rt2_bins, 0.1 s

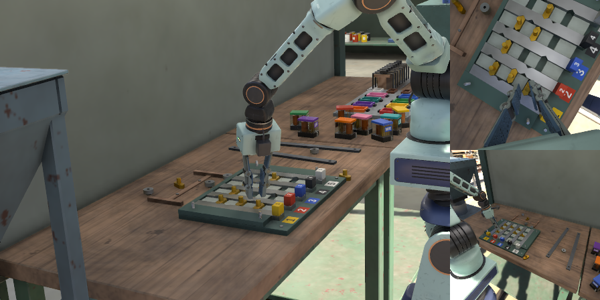R 430 199 951, 20 -19 -96, -72 -70 0, 22. Base. Camera -335 1634 1539, 49 -83 -28, -87 -49 -6

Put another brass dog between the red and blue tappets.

0 145 122 131 129 129 132 200 128 128 128
